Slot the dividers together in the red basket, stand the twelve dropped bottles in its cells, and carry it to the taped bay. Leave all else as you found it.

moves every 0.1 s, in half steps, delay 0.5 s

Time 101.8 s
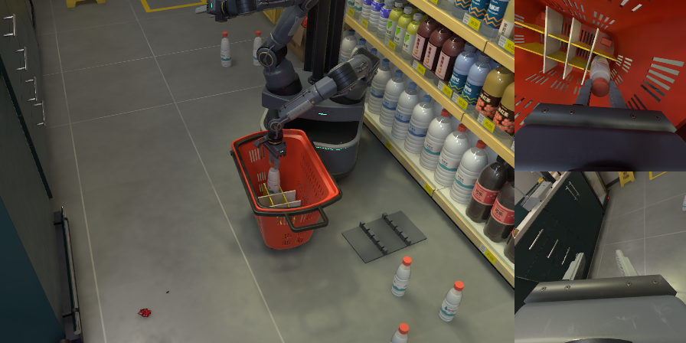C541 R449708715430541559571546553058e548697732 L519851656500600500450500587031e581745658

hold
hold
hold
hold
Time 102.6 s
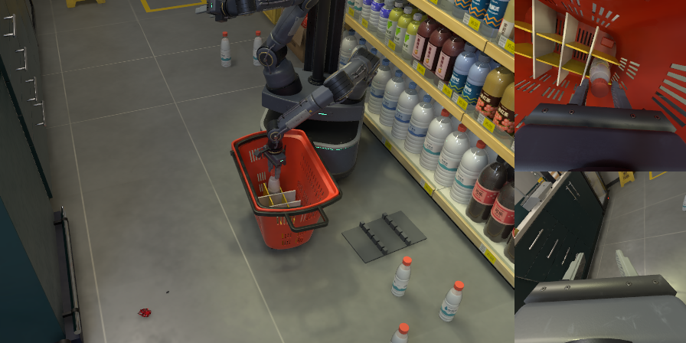C541 R450708715430541559571546553058e549696732 L519863656500600500450500587043e578753657

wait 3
R504526498496498494500 L502468500
R508554494494496484500 L502438500500500502516
R512582492490494476500 L504408496498496502500
R514596488486494470500e480486524 L510394490500492500500e538436506
R516604486484492466500 L524388476500486500500e554436504
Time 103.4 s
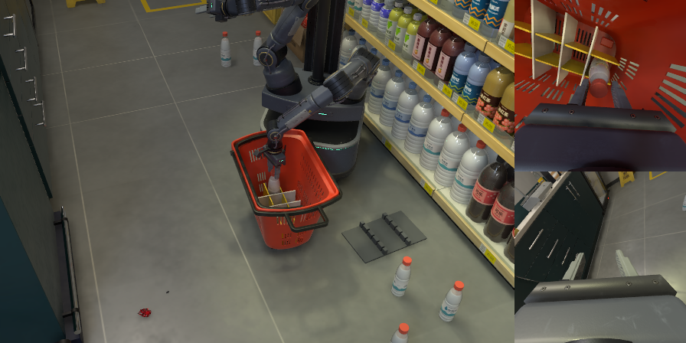C541 R450708715430541559571546553058e549696732 L519864656500600500450500587043e577753658

R518602484484490464500 L544400464500482498500
R520600484484490466500 L560416452500480498500
R520598482484492466500 L572428443500480500500
R522600482482490466500e456484522 L583440437500480500500
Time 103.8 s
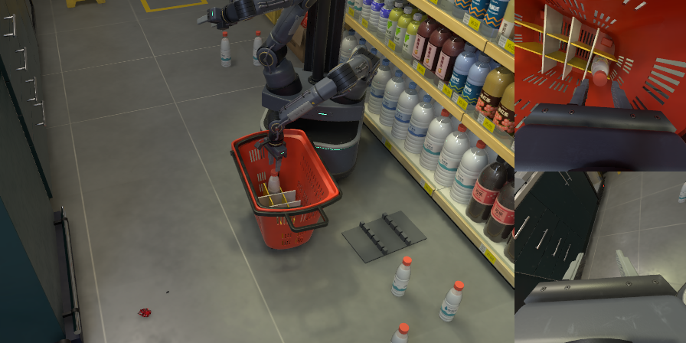C541 R451721714434552554575540553058e548696734 L519850656499600500448500586043e580745658

R522596482482490468500e450484526 L588454441502482500500
R524596480480490468500 L594462441500484500500
R524598480480490468500 L599470439500484500500
R524596482480488468500 L602476441500484498500e574488505
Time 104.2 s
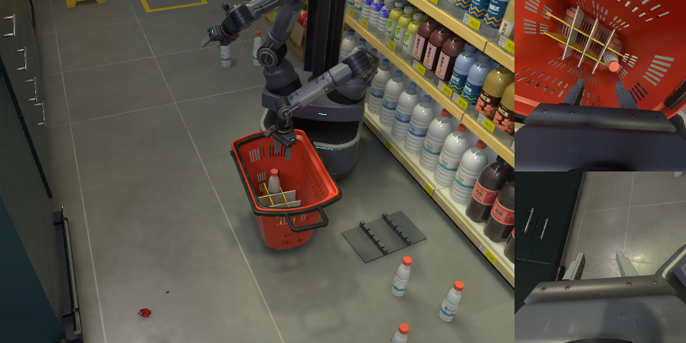C541 R455742710446572544579526555058e542693739 L529830647500600500438500578059e593732659

R524596482480486468500 L602482443500484498500
R524594484480486468500e422494521 L604486443500484500500
R524592488480486470500e416498521 L600490445500484500500
R522586494480486472500 L582492455500488500500
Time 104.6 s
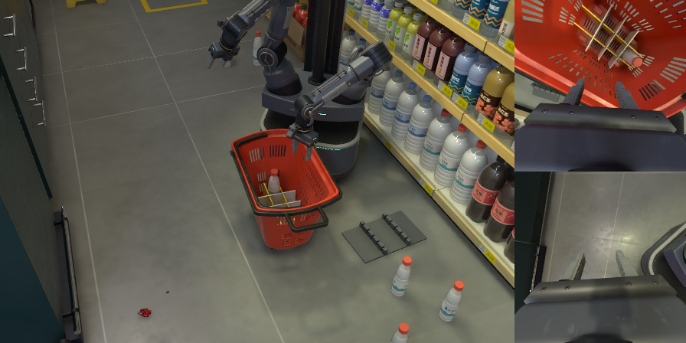C541 R459763706462587530581515557058e533690744 L547821635499600500429500570059e609725660

R520580498480486472500 L562494467500492500500
R516562502484488478500 L534496484
R510542504488492484500 L512498496
R504522504 L502498500
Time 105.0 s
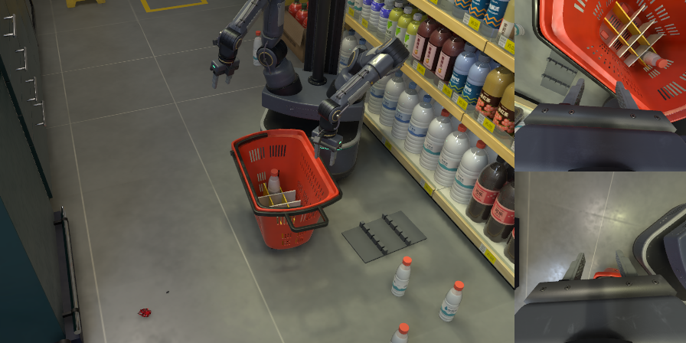C541 R464783702481597515577505563058e519688747 L568818623500600500421500561059e624723662

R502508504498498498500
hold
R500498502
hold
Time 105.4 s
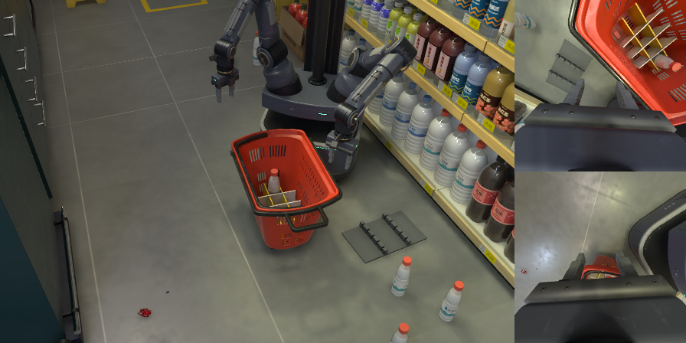C541 R468798702497600502572501570058e504689750 L579817617499600500418499557059e631723663

hold
hold
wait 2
B500499501
B500495504
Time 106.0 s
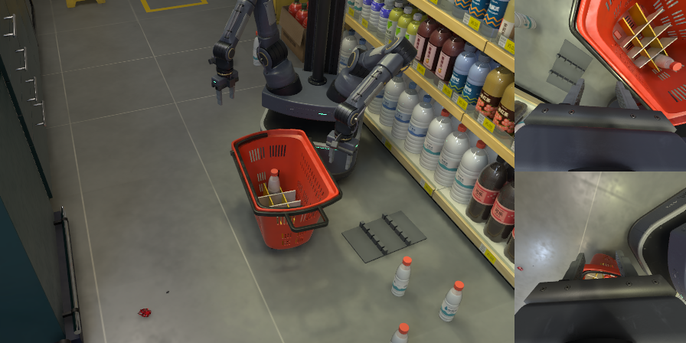C541 R468800702499600500571500571058e502689750 L579817617500600500418500557059e631723663

B500490509
R500498500 B500484515
B500479520
B500473524
B500468529
B500463534
B501458538
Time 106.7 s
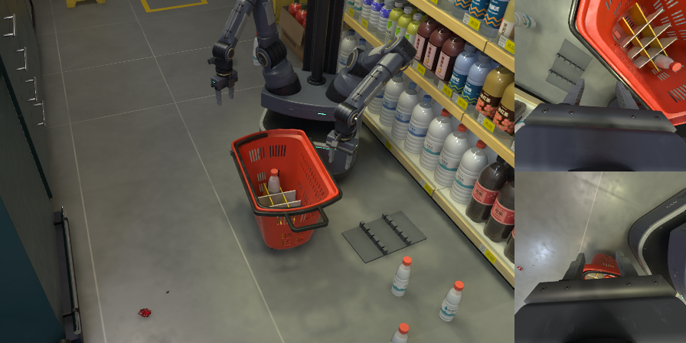C541 R467800702499600500570500572058e500689750 L579817618500600500417499556059e631723665

B501453543
B501450546
B501445551
B502441554
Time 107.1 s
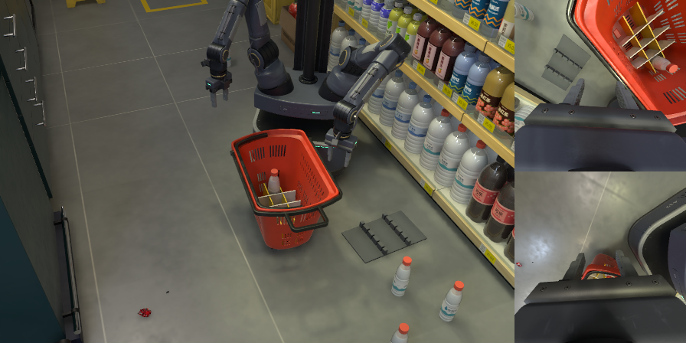C541 R461800697499600500565500576058e491689748 L578817621500600500414499551059e627723672

B502436558
B502435560
B502431564
B503429565
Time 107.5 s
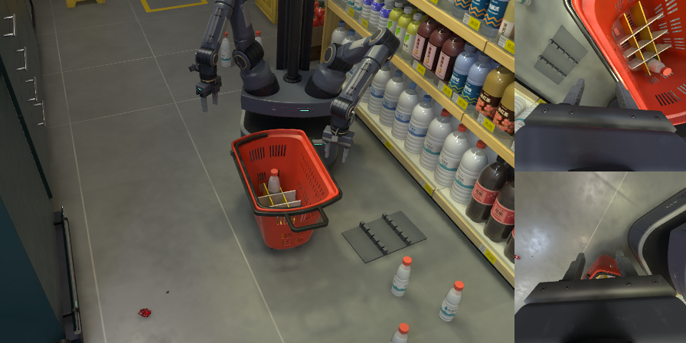C541 R451800688499600500555500583058e474689742 L577817627499600500408499540059e618723683

B503427567
B503424570
B503423571
B504422572
